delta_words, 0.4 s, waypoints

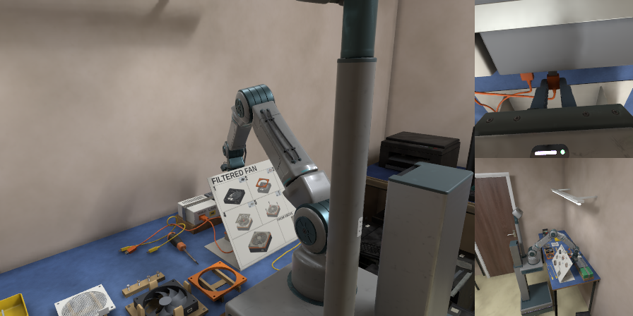R -2 540 1183, 9 99 -12, 76 1 65, 19. Base. Camera 612, -1 28 96, 100 3 0

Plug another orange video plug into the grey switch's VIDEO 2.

R left 2 down 5 away 6 tipaway 0 close 18 B500500500
